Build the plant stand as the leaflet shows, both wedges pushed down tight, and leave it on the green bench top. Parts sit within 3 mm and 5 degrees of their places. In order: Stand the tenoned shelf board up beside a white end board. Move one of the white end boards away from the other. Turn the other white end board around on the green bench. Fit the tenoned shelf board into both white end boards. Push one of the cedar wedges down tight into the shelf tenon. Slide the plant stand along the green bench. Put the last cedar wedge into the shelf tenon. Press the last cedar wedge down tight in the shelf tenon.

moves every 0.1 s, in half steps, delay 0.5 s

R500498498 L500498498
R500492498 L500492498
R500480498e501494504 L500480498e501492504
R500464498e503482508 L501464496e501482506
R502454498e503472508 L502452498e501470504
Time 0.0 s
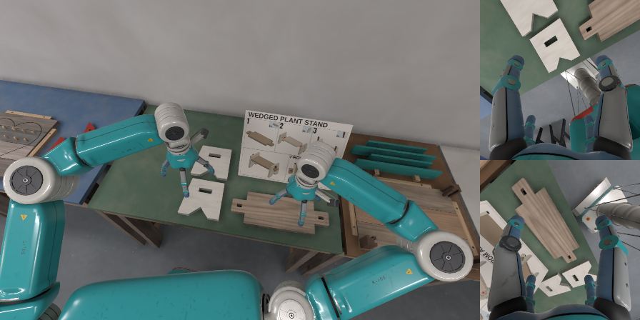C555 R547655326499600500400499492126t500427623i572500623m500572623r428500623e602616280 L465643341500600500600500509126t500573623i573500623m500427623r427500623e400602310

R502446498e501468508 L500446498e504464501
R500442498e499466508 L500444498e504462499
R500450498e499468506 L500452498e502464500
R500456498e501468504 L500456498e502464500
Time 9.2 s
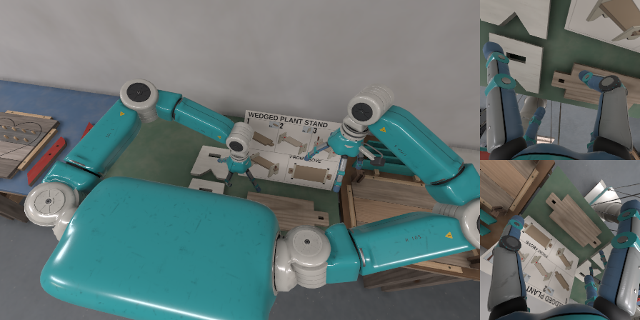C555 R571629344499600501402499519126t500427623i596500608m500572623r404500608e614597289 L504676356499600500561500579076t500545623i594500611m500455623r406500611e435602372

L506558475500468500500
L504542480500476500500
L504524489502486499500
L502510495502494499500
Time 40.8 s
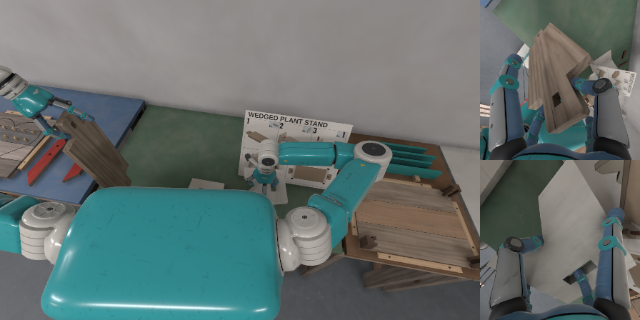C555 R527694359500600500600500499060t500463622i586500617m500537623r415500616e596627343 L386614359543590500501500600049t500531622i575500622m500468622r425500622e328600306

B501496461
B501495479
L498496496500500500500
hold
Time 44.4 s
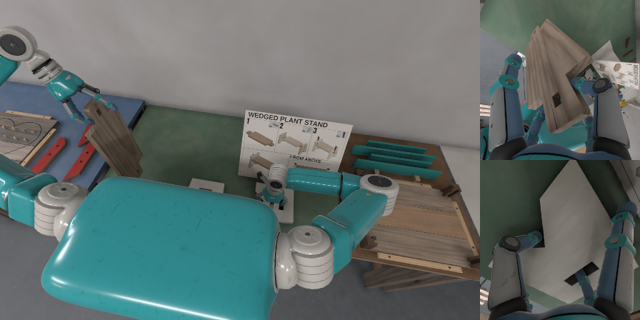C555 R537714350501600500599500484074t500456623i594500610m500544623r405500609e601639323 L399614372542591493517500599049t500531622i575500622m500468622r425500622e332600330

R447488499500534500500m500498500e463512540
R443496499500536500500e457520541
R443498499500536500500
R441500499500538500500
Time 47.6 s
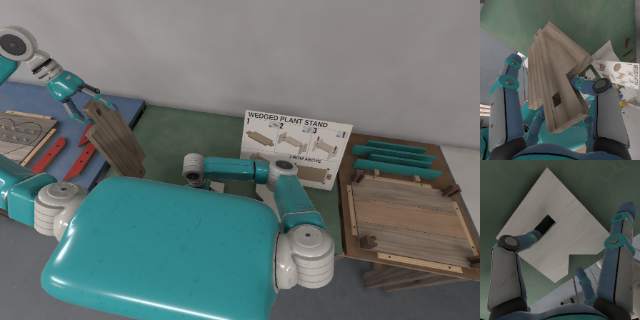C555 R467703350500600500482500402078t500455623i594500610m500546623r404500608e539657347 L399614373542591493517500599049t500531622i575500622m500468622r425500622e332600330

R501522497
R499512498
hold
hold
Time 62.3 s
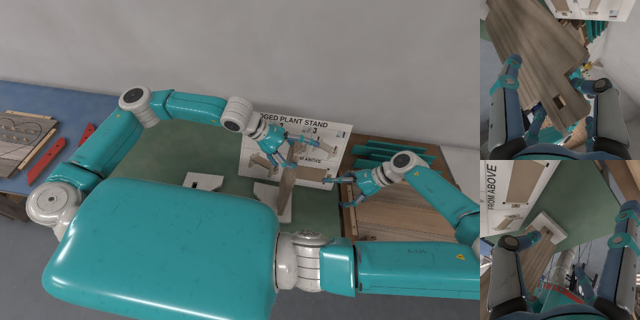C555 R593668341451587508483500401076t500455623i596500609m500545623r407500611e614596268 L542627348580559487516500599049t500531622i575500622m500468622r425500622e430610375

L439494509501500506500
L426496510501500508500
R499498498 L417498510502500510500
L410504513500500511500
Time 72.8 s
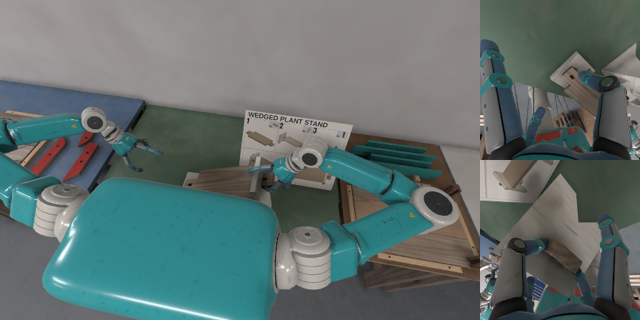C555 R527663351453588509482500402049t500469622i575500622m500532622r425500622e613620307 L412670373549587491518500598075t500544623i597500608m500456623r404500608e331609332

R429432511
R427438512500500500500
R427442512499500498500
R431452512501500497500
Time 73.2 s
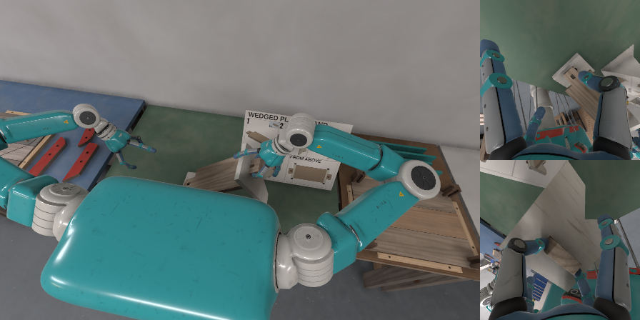C555 R515648354454589508482500402049t500469622i575500622m500532622r425500622e606615319 L410669374549587491519500598075t500544623i597500608m500456623r404500608e331607331

R436458513
R443464509
R449470507
R469480505
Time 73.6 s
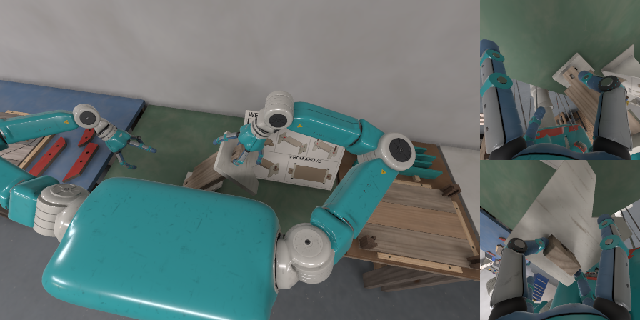C555 R498633357456590508482499402049t500469622i575500622m500532622r425500622e589605338 L410669373549587491518500598075t500544623i597500608m500456623r404500608e331607331

R489490500
hold
hold
hold
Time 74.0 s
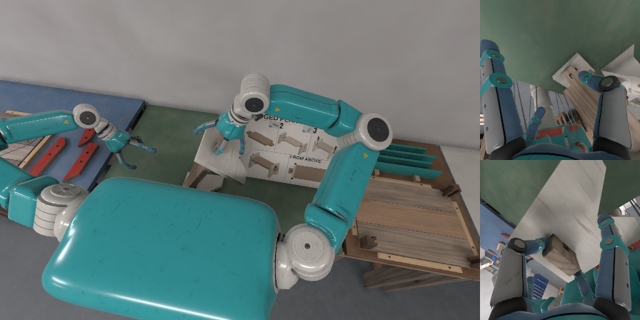C555 R485626359457590508482500402049t500469622i575500622m500532622r425500622e577599345 L410669373549587491518500598075t500544623i597500608m500456623r404500608e331607331

R511494495502502499500
R525494491501502497500
R531494491500502496500
R529496492500500496500
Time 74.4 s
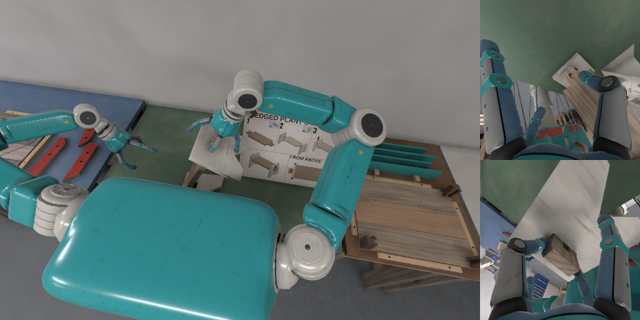C555 R484625360457590508482500402049t500469622i575500622m500532622r425500622e575598345 L410669373549587491519500598075t500544623i597500608m500456623r404500608e331607331

R524496494499500492500
R519496494499500492500
R511496495499500494500
hold
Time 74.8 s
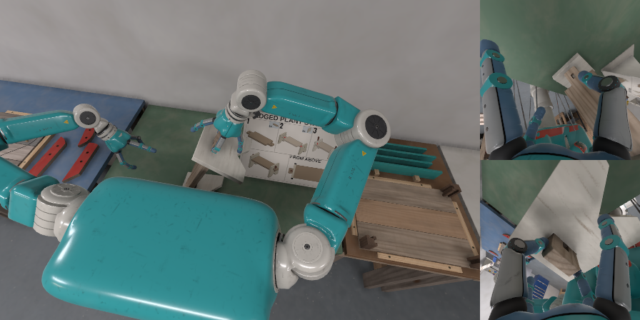C555 R487625359458590509481500402049t500469622i575500622m500532622r425500622e577598344 L410669373549587491519500598075t500544623i597500608m500456623r404500608e331607331

R501494497
hold
R497492499
R478486501
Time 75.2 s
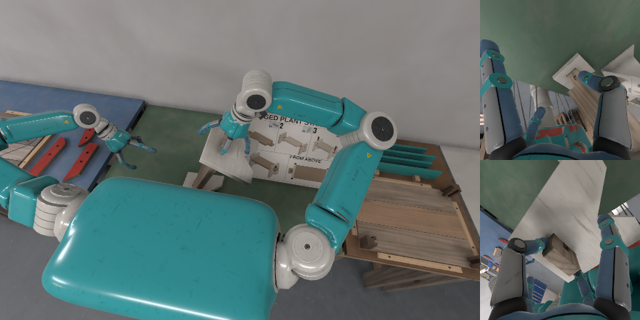C555 R492626358463592508481501402049t500469622i575500622m500532622r425500622e580597342 L410669373549587491519500598075t500544623i597500608m500456623r404500608e331607331

R457478506500502496500
R442474508500500491500
R439476509499500487500
R442478508498500486500
R442480508497500484500
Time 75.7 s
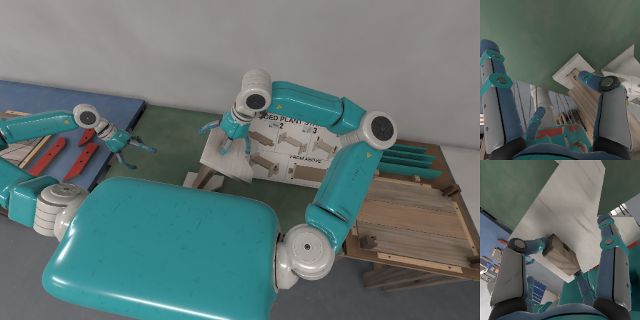C555 R490625358463593508481500402049t500469622i575500622m500532622r425500622e578596343 L410669373549587491519500598075t500544623i597500608m500456623r404500608e331607331

R446484506497500484500
R450488506498502486500
R457492506500502489500
R463494505500500489500
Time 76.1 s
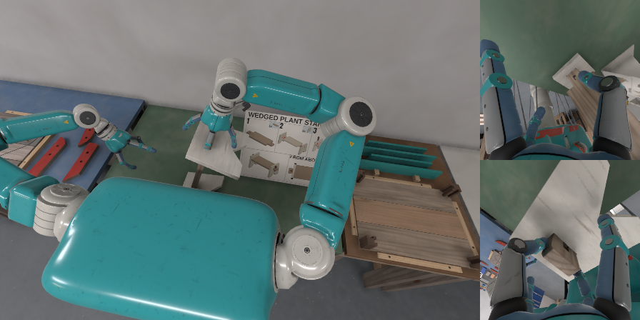C555 R478622361472596506481501402049t500469622i575500622m500532622r425500622e562590348 L410669373549587491518500598075t500544623i597500608m500456623r404500608e331607331

R467494504500500491500
R470496502500500491500
R475498502499500494500
R477500503499500494500
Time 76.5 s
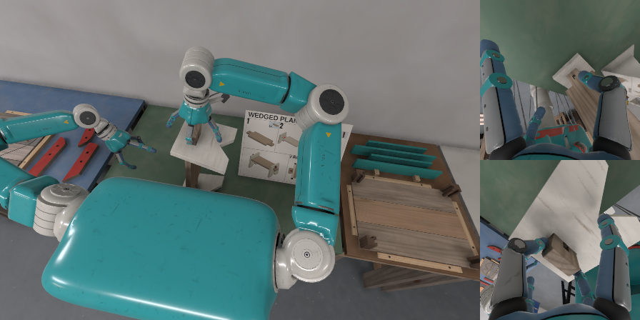C555 R468620362482598504481500402049t500469622i575500622m500532622r425500622e549585350 L410669373549587491518500598075t500544623i597500608m500456623r404500608e331607331

R479500502499500494500
R481498502500500496500
R489496500
hold
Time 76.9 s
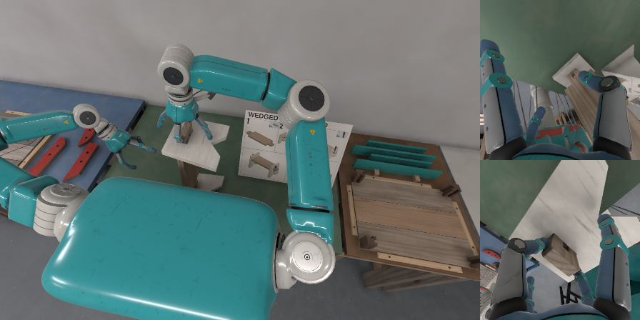C555 R462621363489599503481501402049t500469622i575500622m500532622r425500622e538583350 L410669373549587491519500598075t500544623i597500608m500456623r404500608e331607331

R501494497
hold
hold
R512496497
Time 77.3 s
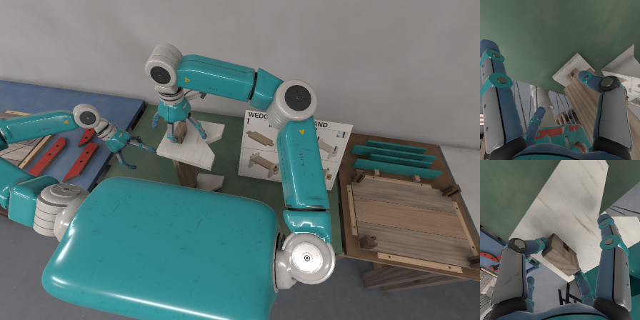C555 R457622364493600502481501402049t500469622i575500622m500532622r425500622e531583349 L410669373549587491519500598075t500544623i597500608m500456623r404500608e331607331

R525498493
R534498492
R534496492
R535492491501500502500
R542492491502500504500
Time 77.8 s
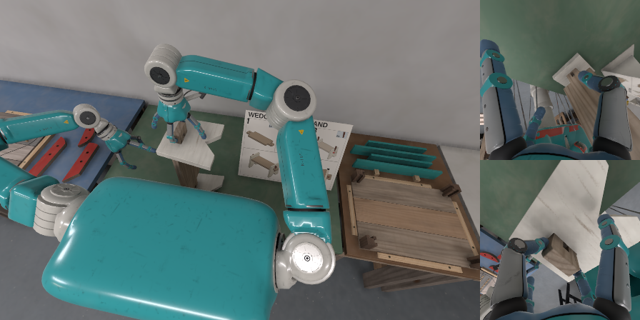C555 R458622364493600502481501402049t500469622i575500622m500532622r425500622e532583349 L410669373549587491519500598075t500544623i597500608m500456623r404500608e331607331

R550494489501500506500
R558494488501500506500
R568496486501500506500
R573500483501500508500
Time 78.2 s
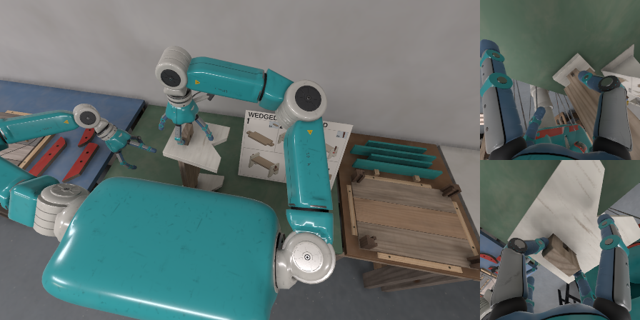C555 R463623363493600503481501402049t500469622i575500622m500532622r425500622e538583350 L410669373549587491519500598075t500544623i597500608m500456623r404500608e331607331

R582502482501500508500
R591508483501500508500
R596514480502498510500
R600522479502498510500
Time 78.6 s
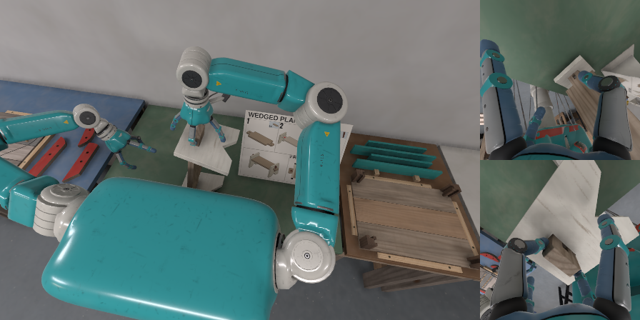C555 R474621361488599503481501402049t500469622i575500622m500532622r425500622e550584349 L410669373549587491519500598075t500544623i597500608m500456623r404500608e331607331

R600528479500500511500
R598534479500500511500
R596540480500500511500
R593546479500498511500
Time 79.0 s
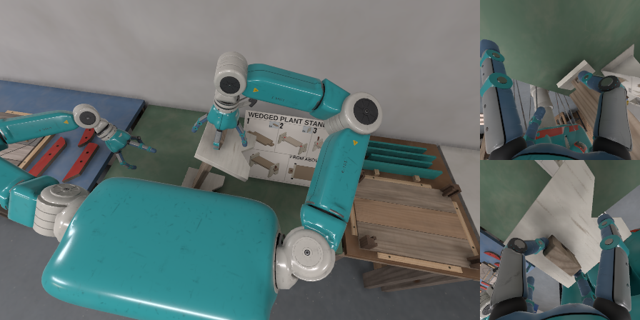C555 R493621358481598505481501402049t500469622i575500622m500532622r425500622e576589342 L410669373549587491519500598075t500544623i597500608m500456623r404500608e331607331

R587552480501498513500
R583556481501498513500
R579562481500500511500
R577566482500500511500
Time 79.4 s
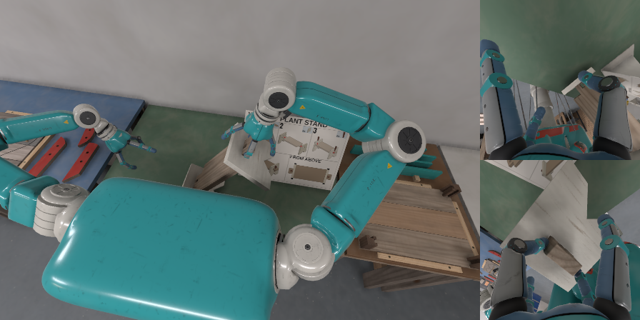C555 R515626354472596507481501402049t500469622i575500622m500532622r425500622e598598327 L410669373549587491519500598075t500544623i597500608m500456623r404500608e331607331

R573568483501498513500
R572568484503498512500 L504498498
R568572486501498508500 L526506495
R562574488500500504500 L552512490
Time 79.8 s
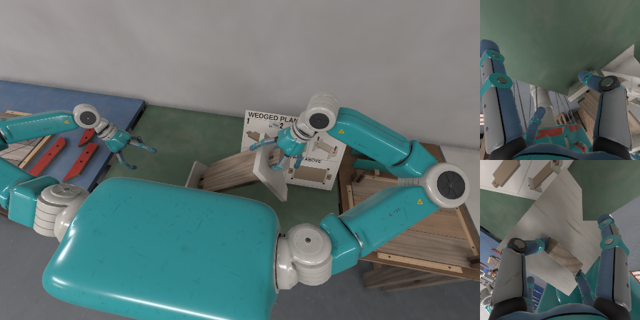C555 R532635350464593508481501402049t500469622i575500622m500532622r425500622e610604309 L411669373549587491519500598075t500544623i597500608m500456623r404500608e331607331

R557578491 L574518485
R552578490501498502500 L584520483
R546574491 L591522483
R541568493 L591522483
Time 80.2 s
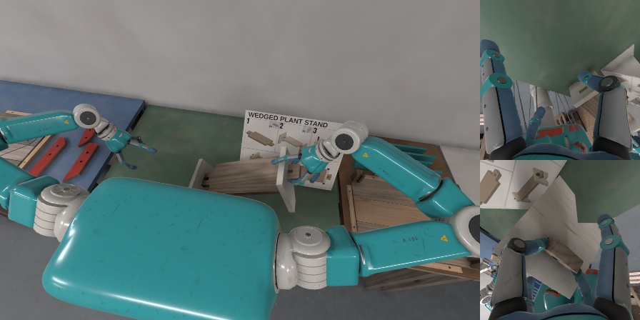C555 R551651346456589510481501402049t500469622i575500622m500532622r425500622e616604280 L411669373549587491518500598075t500544623i597500608m500456623r404500608e331609333

R533564495 L591520483
R526556495 L590520481
R520544496 L590522481
R514532496 L588522482e577540558
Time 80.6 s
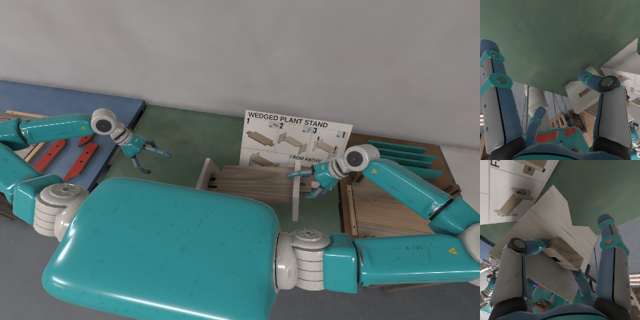C555 R562666344454588509481500402049t500469622i575500622m500532622r425500622e616603275 L425673371549587491519500598075t500544623i597500608m500456623r404500608e335616342

R507516497 L576518484e568530547
L560512487
L535508489
L515502495
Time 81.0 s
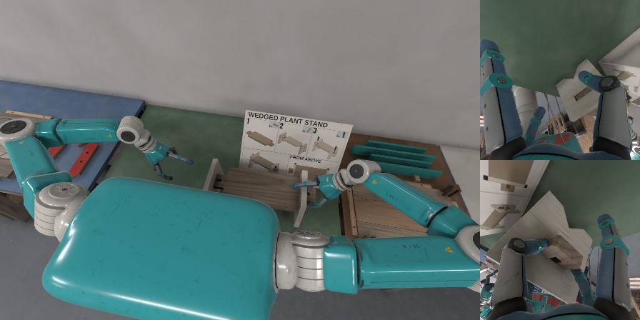C555 R570682343454588509481501402049t500469622i575500622m500532622r425500622e617608274 L447678366549587491519500598075t500544623i597500608m500456623r404500608e352629361

L504498498
hold
hold
hold
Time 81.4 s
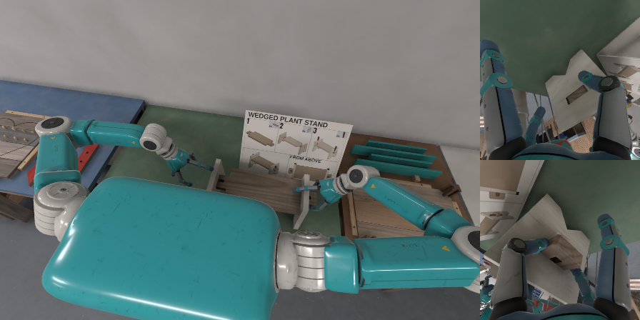C555 R572686343454588509481501402049t500469622i575500622m500532622r425500622e617609275 L462682364549587491518500598075t500544623i597500608m500456623r404500608e363634368

hold
R498496501
hold
L497498499
R499494498
hold
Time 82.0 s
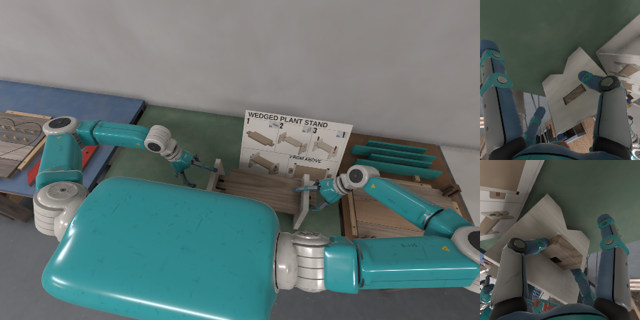C555 R572686343454588509481501402049t500469622i575500622m500532622r425500622e617609275 L464683363549587491518500598075t500544623i597500608m500456623r404500608e365635369

L503498497
L521504493
L540510487
L552514484
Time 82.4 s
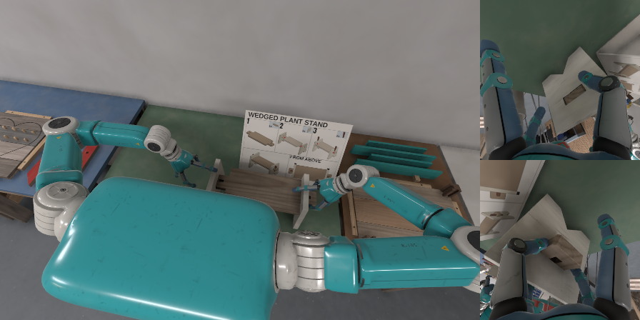C555 R572686343454588509481501402049t500469622i575500622m500532622r425500622e617609275 L464683363549587491518500598075t500544623i597500608m500456623r404500608e365635369

L552516484500502500500
L542510486
R497496499 L529504492
R489494500 L522502495
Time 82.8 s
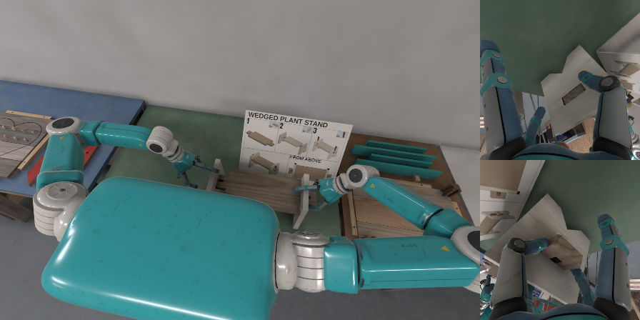C555 R571686343454588509481501402049t500469622i575500622m500532622r425500622e617609275 L467684362549587491518500598075t500544623i597500608m500456623r404500608e367636370

R478494501 L519500494
R474494500 L511500495
R474492500
R475492502498500501500
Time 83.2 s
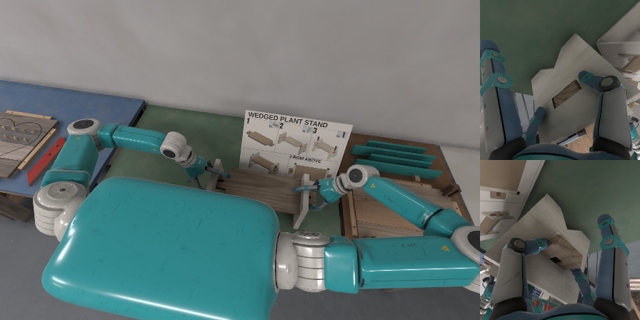C555 R571686343454588509481501402049t500469622i575500622m500532622r425500622e617609275 L477687359549587490519500598075t500544623i597500608m500455623r404500608e379641373

R477494501
R485494500
R491494500500500500500
R495496498 Lt500501499
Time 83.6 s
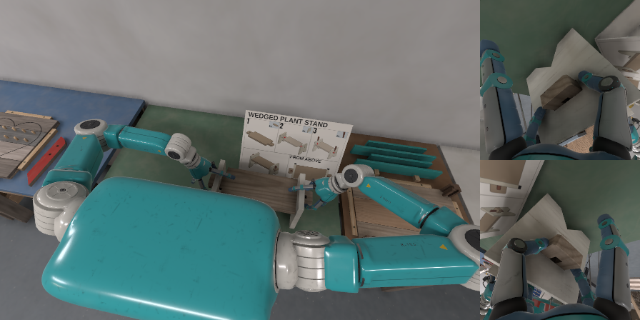C555 R567686343454588509481501402049t500469622i575500622m500532622r425500622e618610276 L480687359549587490519500598075t500544623i597500608m500456623r404500608e382642374

hold
hold
R495502498
R495508498
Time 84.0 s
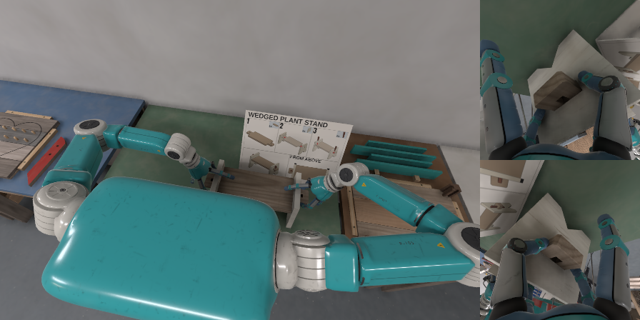C555 R564685344454589509481500402049t500469622i575500622m500532622r425500622e618612278 L479687359548587490519500598076t500544623i597500608m500455623r404500608e381642374

R497512497
R497512497503500501500t500520492m500472488 L502492499t500500501
R495506498t500507498m500490498 L484476503
Rt500499500m500501500 L463456505
R499502498t500498500m500502500 L447444508e444454492
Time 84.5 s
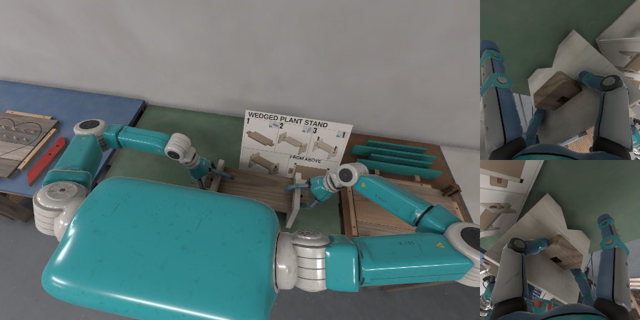C555 R564686344454589509481500402049t500469622i575500622m500532622r425500622e618613278 L479687359548587490520500598076t500545622i597500608m500455623r404500608e381642374

Rt500497500m500503500 L444434511e441444489
Rt500496500m500503500 L459418507
Rt500490500i510500495m500509500r490500495 L477402503
Rt500492501i514500492r488500494 L492392501500500500500
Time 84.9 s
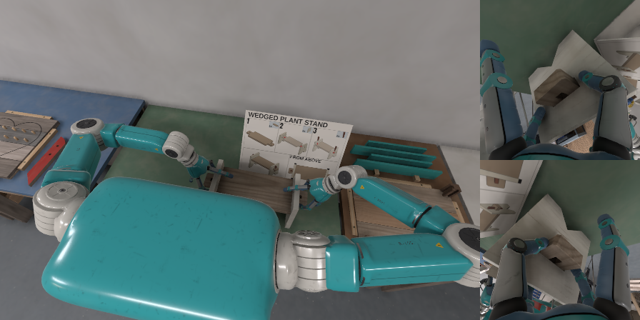C555 R563688344454588510481501402052t500468622i575500622m500533623r425500622e618614278 L476683360549587490520500598076t500545623i597500608m500455623r404500608e377639373

Rt500494501i515500491r486500491 L498392501
Ri513500491r488500491 L500406500
Ri509500493 L500424500
Rr493500495 L499456498
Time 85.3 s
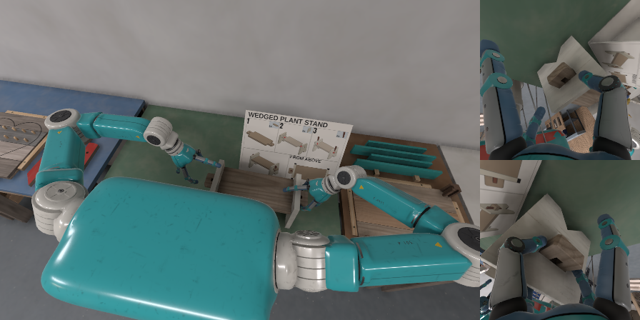C555 R563688344454588510481501402061t500462622i577500622m500537623r423500621e618614278 L467666361549587491519500598076t500545623i597500608m500455623r404500608e369627372

R502494499m500500501 L499484498
R512482497i502500498
R524466494
R533456490i503500497
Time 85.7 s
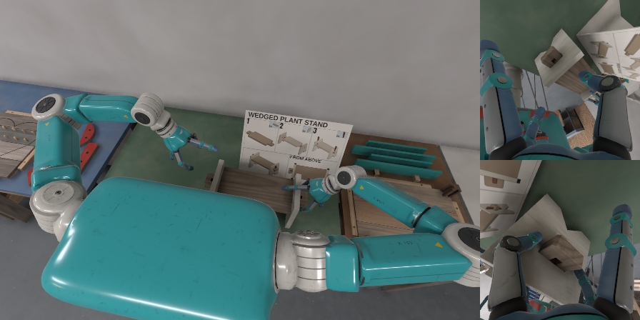C555 R564688344454588510481501402073t500457623i594500611m500543623r408500612e618614278 L466646362549587491519500598076t500545623i597500608m500455623r404500608e369615373

R537450490
R536452493
R530460494i503500497
R517474495
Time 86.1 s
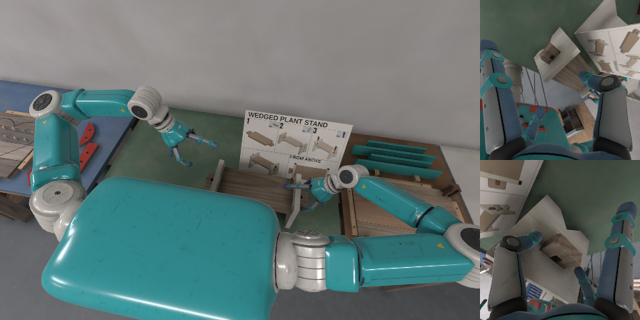C555 R566685344454588510481501402074t500456623i594500611m500544623r404500609e618610276 L466645362549587490519500598076t500545623i597500608m500455623r404500608e370614373

hold
hold
hold
hold
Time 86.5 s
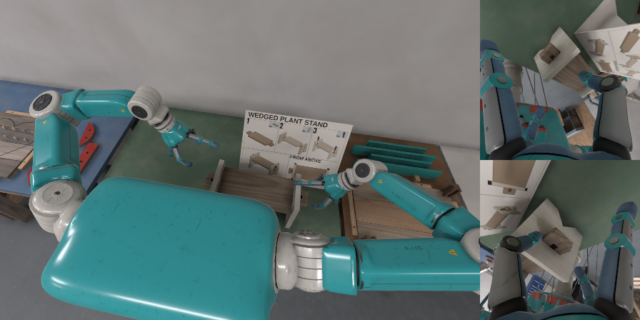C555 R574676342454588510481501402073t500456623i594500610m500543623r404500609e616601271 L466645361549587490519500598076t500545623i597500608m500455623r404500608e370614373

hold
R500500500
R502500499
hold
hold
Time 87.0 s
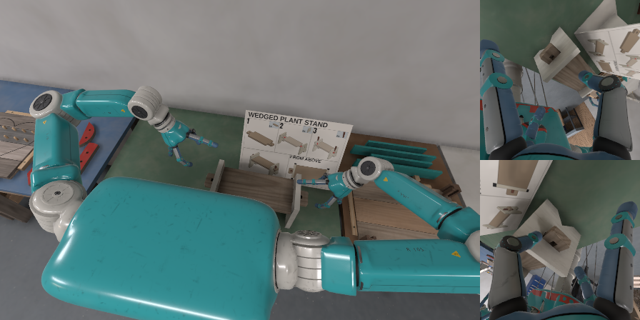C555 R574675342454588510481501402073t500456623i594500610m500543623r404500609e615600271 L466645361549587490519500598076t500545623i597500608m500455623r404500608e370614373

hold
B500500498
B500500494
B500500485
B499500476
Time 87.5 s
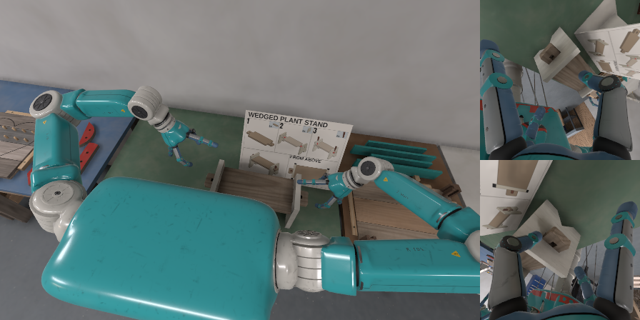C555 R575675342454588510481501402073t500456623i594500610m500543623r404500609e615601271 L466645361549587490519500598076t500545623i597500608m500455623r404500608e370614373

B499499469
B499498463
R500498500 L502498499 B499497457
R502498499 L503498501 B499496450
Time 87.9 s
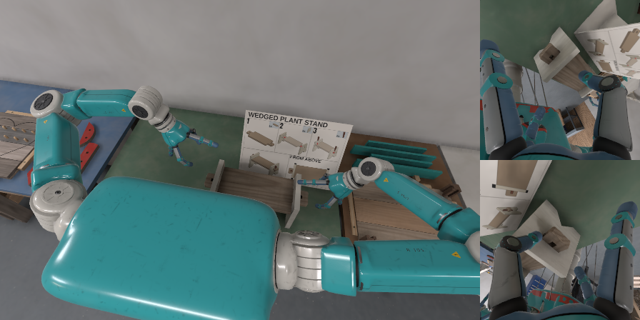C555 R575675341454588510480501402073t500456623i594500610m500543623r404500609e615601270 L467645362549587490520500598076t500545623i597500608m500455623r404500608e370614373

B499495444
B498494439
R499498498 B498492433
B499490427
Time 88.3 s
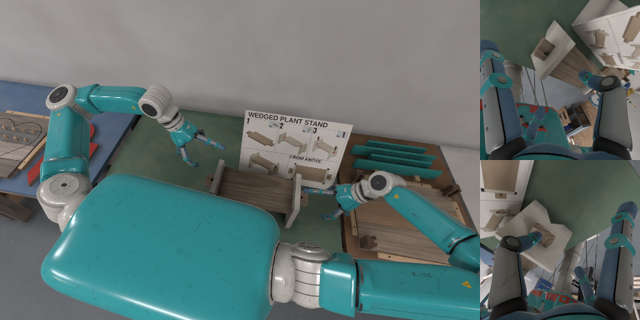C555 R580675329456588515469501405073t500456623i594500610m500543623r404500609e612601253 L475645361547587485531500595076t500545623i597500608m500455623r404500608e380614384

L502498499 B499488424
B499486421
B500484418
B501482415
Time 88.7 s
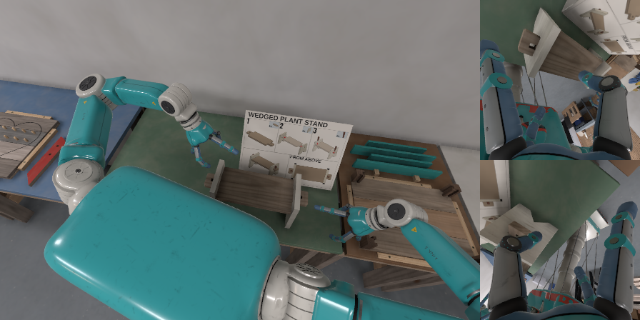C555 R584675312458588521456501410073t500456623i594500610m500543623r404500609e606600236 L485645359545587478544500590076t500545623i597500608m500455623r404500608e392614394

L503498500 B501480415
R501498498 B501478415
L498498499 B501476417
B501473421
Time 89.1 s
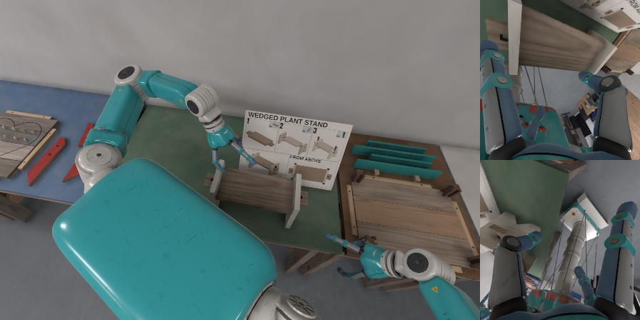C555 R586675285464588530437501422073t500456623i594500610m500543623r404500609e591600208 L500645354539587469563500578076t500545623i597500608m500455623r404500608e416614408

B501471425
B500469428
B500466432
B500464433
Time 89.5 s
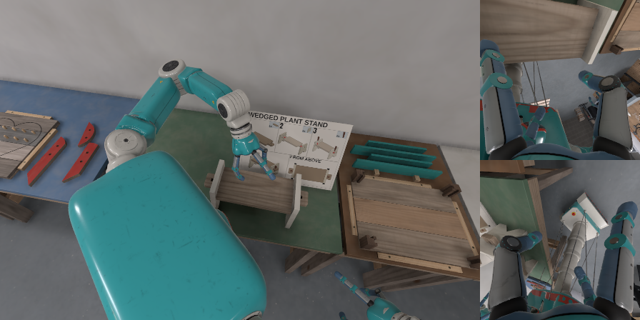C555 R581675252474588539417501444073t500456623i594500610m500543623r404500609e560600174 L518645343528587459583500556076t500545623i597500608m500455623r404500608e458614419

B500462438
B499460449
R500498502 B499458451
B499457455
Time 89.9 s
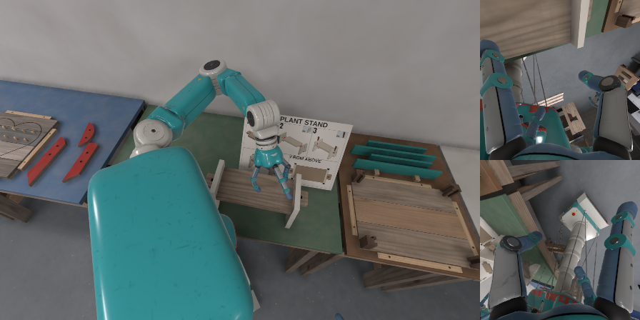C555 R571675228484588544407501464073t500456623i594500610m500543623r404500609e532600156 L531645331518587453593500535076t500545623i597500608m500455623r404500608e490614419

B498455464
B498453472
B497452471
R498496498 B497451481
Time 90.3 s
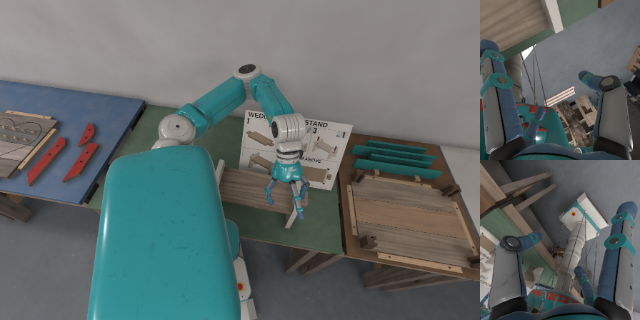C555 R561675212492588546402501481073t500456623i594500610m500543623r404500609e513600149 L539645320509587451598500519076t500545623i597500608m500455623r404500608e511614415

R502498502 B497449489
B496449489
hold
hold
